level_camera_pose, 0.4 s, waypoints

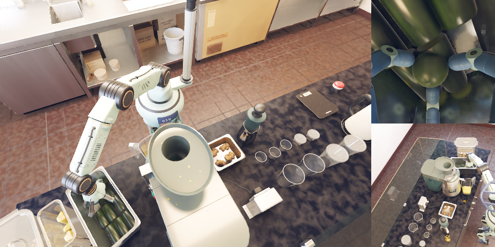R -401 925 211, 0 100 0, -95 0 30, 45, tips 0 -33 137, 25 14 132, -25 14 132. Camera 967, -1 83 56, 100 1 0
R400731303500600500405500530045t500500500i500500500m500500500

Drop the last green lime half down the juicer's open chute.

R400732303500600500405500530050t500500498i503502502m497502502
